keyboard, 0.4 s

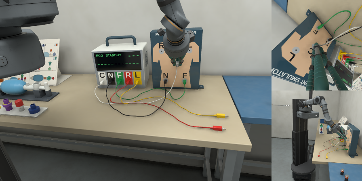R 175 270 849, 18 69 71, -17 73 -66, 15. Base. Camera 432, -4 43 90, 100 8 0

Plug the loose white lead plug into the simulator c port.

> d1 w10 x15
